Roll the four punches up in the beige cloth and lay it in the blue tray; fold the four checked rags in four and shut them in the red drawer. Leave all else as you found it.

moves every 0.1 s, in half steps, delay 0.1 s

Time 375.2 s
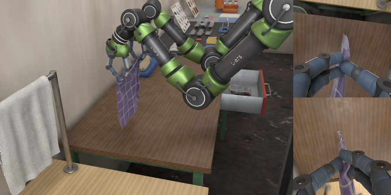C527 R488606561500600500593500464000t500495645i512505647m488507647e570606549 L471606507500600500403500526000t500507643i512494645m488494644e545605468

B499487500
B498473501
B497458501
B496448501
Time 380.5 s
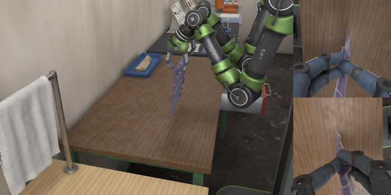C527 R549614594499600500593501464000t500495645i512504646m488507647e622622586 L532614540499600500404499527000t500507643i512494645m488494644e592621496

R557532482 L557532481
R544536487 L543536485
R533542490 L532542488
R521546494 L521546494
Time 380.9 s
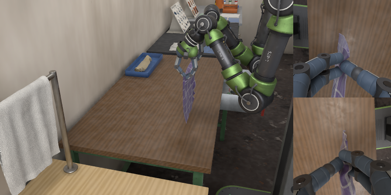C527 R557619591500600500593500464000t500495645i512504646m488507647e634624585 L541619537500600500404499527000t500507643i512494645m488494644e601623489

R508548498499500498500 L508548498499500498500
R494548502499500496500 L494548502499500496500
R477546507498500494500 L477548507498500494500
R464548511498500492500 L464548511498500492500
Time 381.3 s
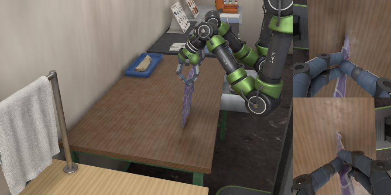C527 R558626591501600500593499465000t500495645i512504646m488507647e641624585 L542627537501600500404501527000t500507643i512494645m488494644e606624484

R454548514498500492500 L456548513498500492500
R452548515498500492500 L452548513498500492500
R450548515498500492500 L452548513498500492500
R452548515498500492500 L450548513498500492500
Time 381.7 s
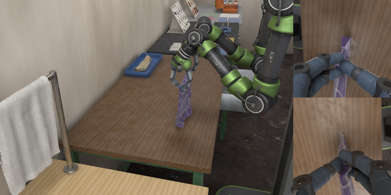C527 R551634593506600498593494465000t500495645i512504646m488507647e638624585 L535634539505600498404506527000t500507643i512494645m488494644e603624486

R450548515498500492500 L450550513497500490500
R448550516497500490500t500511494i500492496m500489495 L446550516497500490500
R446550516497500490500t500510495m500490496 L446552516499500490500
R445552517497500490500t500512494i500491496m500489495 L445550517499500490500
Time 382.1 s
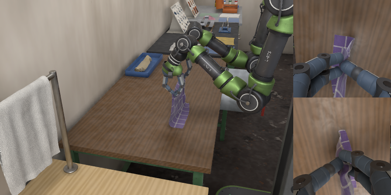C527 R544642595511599497593489465000t500495645i512504646m488507647e632624586 L527642541511599496404511527000t500507643i512494645m488494644e599623489

R443552518497500490500t500514493i500489495m500487494 L444550515497500490500
R443550518497500490500t500516491i500488494m500486493 L443550518497500490500
R445550517497500490500t500518490i500486493m500484492 L443550518498500492500
R445550517497500490500t500520488i500485492m500483491 L443550518498500492500
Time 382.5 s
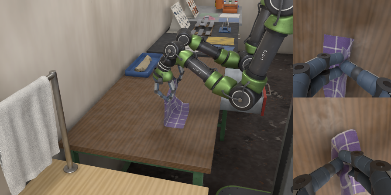C527 R535650598517598495592483465000t500495645i512503646m488507647e624622587 L519650544517598495405517527000t500506643i512493645m488494644e592622493

R445550517498500492500t500519489m500483492 L444550515498500492500
R443550518498500492500 L444550515497500490500
R443550518498500492500 L444552515497500490500
R443552518498500492500 L443552518497500490500
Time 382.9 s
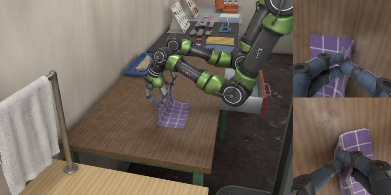C527 R525659601522597494591477465000t500496644i512502645m488506647e612619589 L509659547522597493406523527000t500506643i512493645m488494644e583618498

R443552518497500490500 L443552518498500492500
R443550518497500490500 L443550518498500492500i500508497
R443548518497500490500 L444548515498500492500
R445546517498500492500 L445546517498500492500
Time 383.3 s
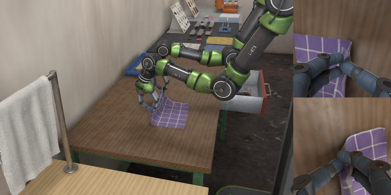C527 R517666603527596492590472466000t500496644i512502645m488506647e605616590 L501666549527596492408528526000t500506643i512493645m488494644e576615502

R446542516498500492500 L446542516498500492500
R448538516498500494500 L448538516500500492500
R450536515498500494500 L450536513500500494500
R452534515498500494500 L452532513498500494500
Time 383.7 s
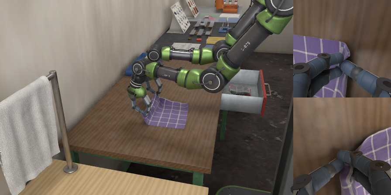C527 R509673606532594491588467466000t500496644i512502645m488506647e594610592 L492673552532594490409533526000t500506643i512494645m488494644e566609507

R454530514498500494500 L452530513498500494500
R456526513 L456528513
R464522511499502496500 L462522512499500496500
R471516509 L473516508
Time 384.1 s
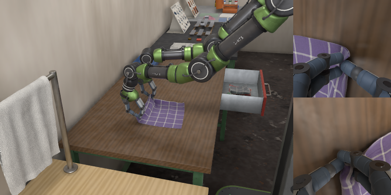C527 R501678608535593490587464467000t500496644i512502645m488506647e582602594 L485678554535593489410536526000t500506643i512493645m488494644e555600512

R483508505499500498500 L485506505
L494502500
Rt500514493i500491495m500487494 L499498498500500500500
Rt500508497i500495498m500492497
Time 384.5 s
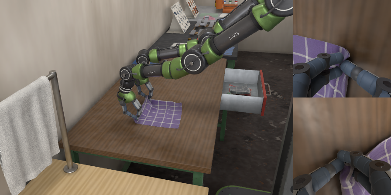C527 R498680609536593489586462467000t500496644i512502645m488506647e575596596 L482680555536593489411537526000t500506643i512493645m488494644e549592516

hold
hold
hold
hold
hold
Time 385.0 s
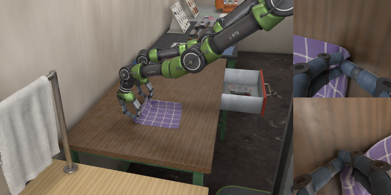C527 R498680609536593489587462467000t500496645i512503646m488507647e575595596 L481680555536593489411537526000t500506643i512493645m488494644e548591516

R506496498m500491496 L506496498
R506496500 L508494498
hold
hold
hold
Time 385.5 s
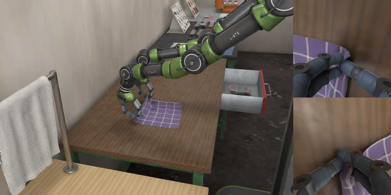C527 R498679609536593490587463467000t500496645i512503646m488507647e576596596 L482679555536593489411537526000t500506643i512493645m488494644e549592516

hold
Rt500508496i500495497 Li500507497
Rt500502498i500500499m500496498 Lt500497498i500503498m500502499
Rt500491500i500510500m500506499 Lt500507501i500494500m500493501
Rt500484501i500516501m500512500 Lt500514503i500487502m500487502
Rt500483501i500516501m500514500 Lt500515503i500486502m500486502
Rt500489501 Lt500510502i500490502
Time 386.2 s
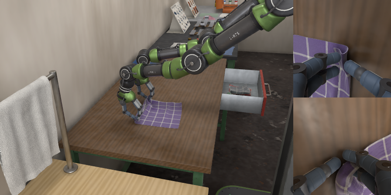C527 R498680609536593490587463467010t500486645i512512646m488513646e576596596 L482679555536593489411537526010t500515644i512487645m488487646e549592515

Rt500496500m500505500 Li500496501m500496501
Rm500501500 Lt500501500
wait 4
R501488502501500504500 L499490498501500504500
R497478505503500510500 L495480497502500508500
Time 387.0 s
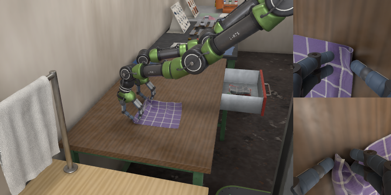C527 R498680609536593489587462467024t500479645i512520647m488520647e576596596 L482679555536593489411537526024t500521645i512480647m488480647e549592515

R496464507505500515500 L493466496505500515500
R499456509506500521500 L496456495506500521500
R504454507507500523500 L502454493508498525500
R513458502508500525500 L512458492508498527500
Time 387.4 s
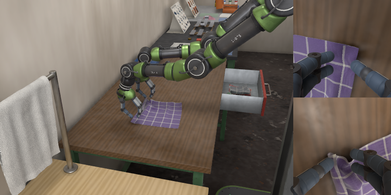C527 R497676610530595491589469466024t500479645i512520647m488520647e580600595 L480676555530595491409531526024t500521645i512480647m488480647e553598513

R529464493508498527500 L532464488508498527500
R548468485509496529500 L555468483508498527500
R573472478509496529500 L587472476509498529500
R589476471507496529500 L608476471509498529500
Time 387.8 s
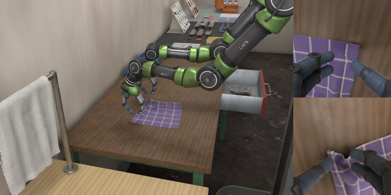C527 R500670610517598495592483466024t500479645i512520647m488520647e593610593 L483670554516599495405517526024t500521645i512480647m488480647e565608507

R593482469506496525500 L612482470508498525500
R582488473506496519500 L599488474506500519500
R555492481504498511500 L568492481
R531498491 L537498491
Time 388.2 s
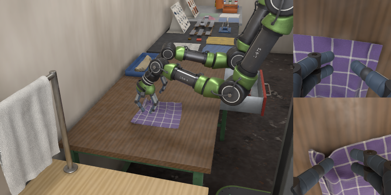C527 R512667606502600499594498467024t500479645i512520647m488520647e613619589 L498667550502600500403502526024t500521645i512480647m488480647e585619497

R511500496501500502500
hold
hold
hold
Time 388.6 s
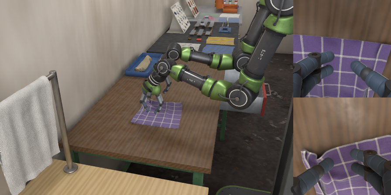C527 R515667605500600500595500468024t500479645i512520647m488520647e618621588 L502667549500600500403500526024t500521645i512480647m488480647e590621494

hold
hold
L502500499
R499500498 L500502500
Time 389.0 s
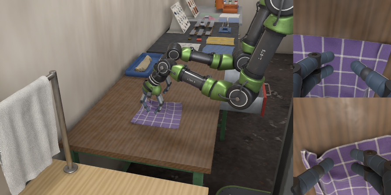C527 R516667605500600500595500468024t500479645i512520647m488520647e618621588 L503667549500600500403500526024t500521645i512480647m488480647e590621494

hold
hold
hold
R499514484500498500500t500495500i500504500m500504500 L506514500t500504501i500496500m500496500
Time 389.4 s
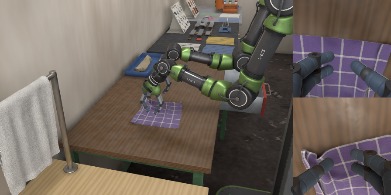C527 R516667605500600500595500468024t500479645i512520647m488520647e618621588 L503667549500600500403500526024t500521645i512480647m488480647e590621494

R494532468i500505500m500505500 L511532503t500505501i500495500m500495500
R493552456500494500500 L514550504500502500500t500504500
R490562455500494500500 L514560504
R494560466 L511560501
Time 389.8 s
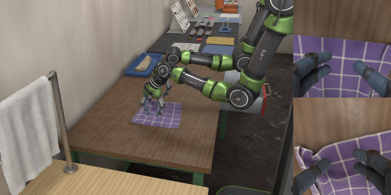C527 R515672601500600500595500469033t500474645i512524647m488524647e617621588 L504672549500600500404500527032t500525646i512476647m488476647e590621494

R498554480 L508554500501502502500t500501500
R501544491 L506544500
R501534498 L504534501
R501522498 L502524499
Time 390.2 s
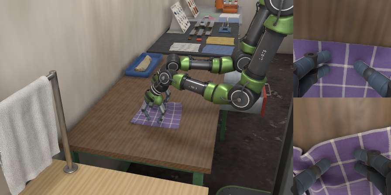C527 R514680598501600500596500471034t500474645i512525647m488525647e617621587 L505680550500600500404500527033t500526646i512475647m488475647e591621493

R502514499 L502514499500500500500
hold
hold
hold
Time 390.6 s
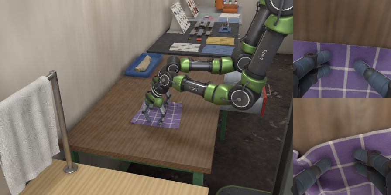C527 R514682597500600500596500471034t500474645i512525646m488525646e617621587 L505682550500600500404500528034t500526646i512475647m488475647e591621493

Rt500504500i500496500m500496500 Lt500496500i500504500m500505500
Rt500505500 Lt500495500i500505500
Lt500495500m500505500
Rt500505500i500496500m500496500 Lt500495500i500505500m500505500
Rt500505500i500496500m500496500 Lt500495500i500505500m500505500
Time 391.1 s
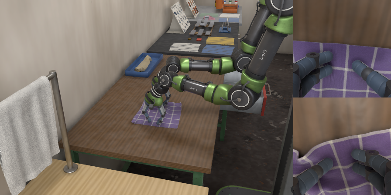C527 R514682597500600500596500471027t500478645i512522646m488522646e617621587 L505682550500600500404500528026t500523646i512479646m488479647e591621494

Rt500505500 Lt500495500m500505500
Rt500505500i500496500m500496500 Lt500495500i500504500m500505500
Rt500505500i500496500m500496500 Lt500495500i500504500m500505500
Rt500505500 Lt500495500i500504500m500505500
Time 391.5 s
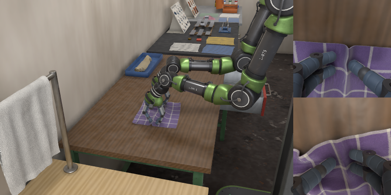C527 R514682597500600500596500471018t500483645i512518646m488518646e617621587 L505682550500600500404500528016t500517645i512483646m488484647e591621494

Rt500505500i500496500m500496500 Lt500495500i500504500m500505500
Rt500505500i500496501m500496501 Lt500495500i500504500m500505500
Rt500505500 Lt500496500i500504500m500505500
Rt500505500i500496500m500496500 Lt500496500i500504500m500505500
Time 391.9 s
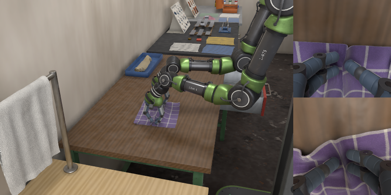C527 R514682597500600500596500471009t500488646i512514646m488514646e617621587 L505682550500600500404500528005t500512645i512488646m488490647e591621494

Rt500505500i500495500m500495500 Lt500495500i500504500m500505500
Rt500505500i500495500m500495500 Li500504500m500505500
Rt500505500i500495500m500495500 Lt500499500i500504501m500506500
Rt500506500i500495500m500494500 Li500505500m500502499
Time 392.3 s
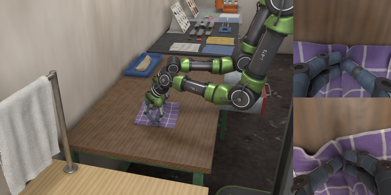C527 R514682597500600500596500471000t500493646i512510647m488510647e617621587 L505682550500600501404500528000t500509646i512492647m488492648e591621494

Rt500502499i500494499 Lt500500499i500506500m500501499
Ri500493499m500496499 Li500507499
Ri500492499m500498499 Lt500496499i500502499m500504499
Ri500495499 Lt500492497i500504497m500507497
